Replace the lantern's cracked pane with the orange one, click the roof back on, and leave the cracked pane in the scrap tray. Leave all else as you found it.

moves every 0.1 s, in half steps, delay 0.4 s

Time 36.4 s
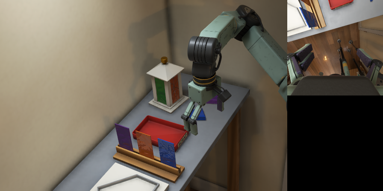C536 R525698478500600500574500567120e566660556

hold
B499502500
B498507500
B496515500
B495522500
B493529500
B491534500
B490538500
B489541500
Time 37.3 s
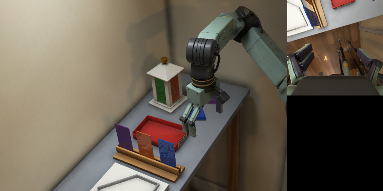C536 R523698475500600500574500567120e564660553

B489543500
B489541500
B489540500
B490537500
B492533500
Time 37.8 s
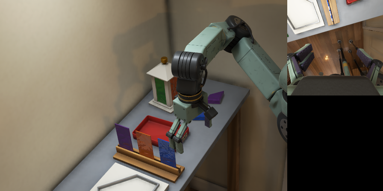C536 R514698461500600500574500567120e554660538

B493528500
B494522500
B496515500
hold
hold
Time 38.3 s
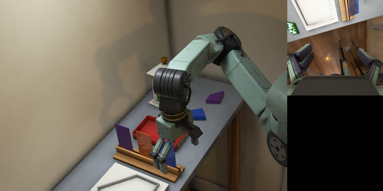C536 R501698442500600500574500567120e543660521

hold
hold
hold
hold
hold
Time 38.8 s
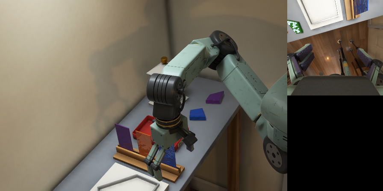C536 R498698438500600500574500567120e539660515

R499496517500506500460
R500490538500512500460
R499482564500520500460
R499478583500526500460
R498474600500530500460
R499472612500534500460
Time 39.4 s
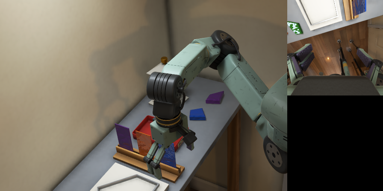C536 R498698440500600500576500565119e540661516

R500470615500536500460e585490517
R499472612503534499468e588472505
R499474612503534499500e574478501
R498476614503536499500e556494504
R497482617500536500500e547502504
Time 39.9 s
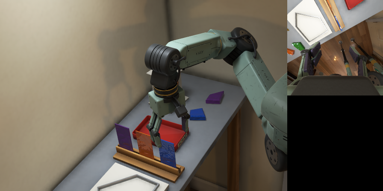C536 R498692464500600499590501544079e556664523

R498486616502536501500
R498492616502536501500
R498496616503536499500
R499500618503536499500e528478491
R498502620502536501500e526472488
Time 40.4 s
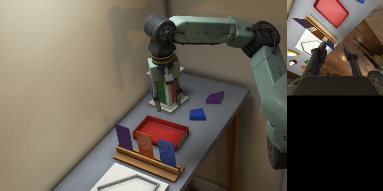C536 R498686493500600499599500514052e573661525

R498502616502536501500
R497504617502536501500
R495504617502536501500
R497504617502536501500
R496504619504538500500
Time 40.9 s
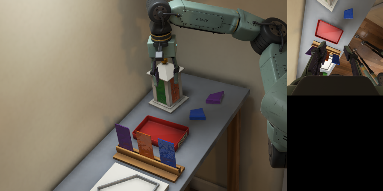C536 R498685523500600499598500481052e581659524

R495504617504536500500
R496502604502532501500
R498502591502528501500
R497502569504522500500
R496502547504514500500
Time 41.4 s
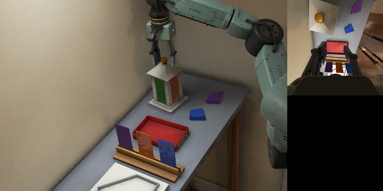C536 R497686554500600499587499450052e576659524

R495500524
R497500507502502501500
hold
hold
hold
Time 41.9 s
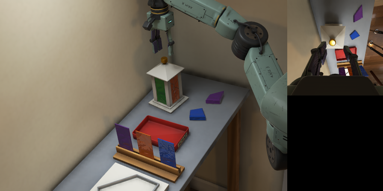C536 R497686572500600499575499434052e565660524

R497514503500500500488
R497530507
R496548509500502500500
R496554509
R497546505
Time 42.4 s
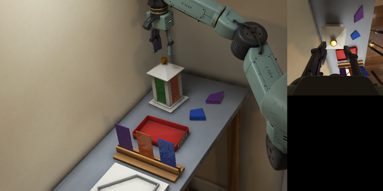C536 R497687573500600500575500434052e564660523

R499536502
R500520500
hold
hold
R500500500500500500460
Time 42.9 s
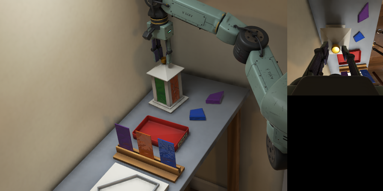C536 R496698574500600500574500433040e566665526

hold
hold
hold
hold
hold
hold
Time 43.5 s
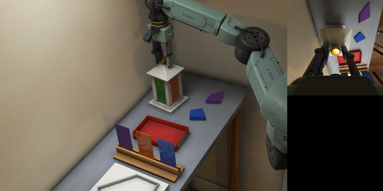C536 R496700574500600500574500433036e568666527

hold
hold
hold
R500486500
R500474500
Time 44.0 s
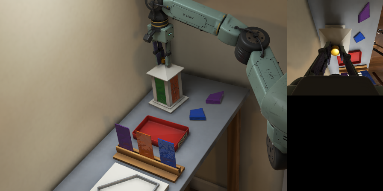C536 R496700574500600500575500433024e568666526

R498468499
R500472500
R500482500
R500492500
hold
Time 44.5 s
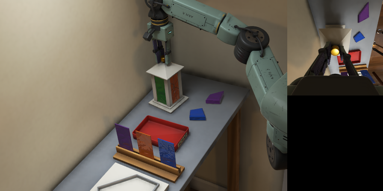C536 R496697574500600500574500433024e567665526

hold
R503492495
R507486485500498500500
R518486466
R527494446500496500500
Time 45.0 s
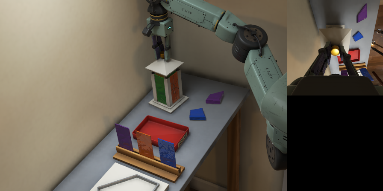C536 R496693574500600500574500433024e565664525

R538498423500494500500
R545498406498492499500
R552498396498492499500
R554498393498492499500
R553498390498490499500
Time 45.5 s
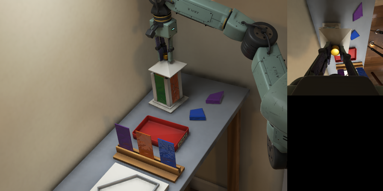C536 R500692566500600501576501435024e573662525

R552500392496490500500
R551504394496492500500
R549512397496492498500
R544528410
R536546426498494499500
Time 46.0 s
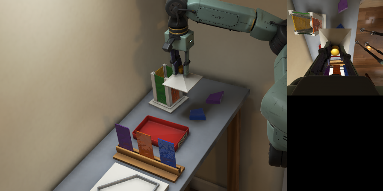C536 R513692540500600502581501441024e595661523

R527570446
R518590462497496501500e530540503
R509604480e519544507
R503610493e516548509
R501602498
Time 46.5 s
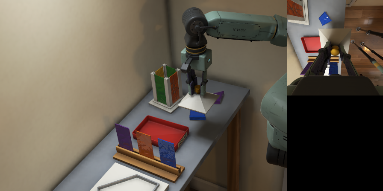C536 R524699517500600501584501446024e609663519

R500588500500500500500
R500564500
R500540500
R500526500
R500520500
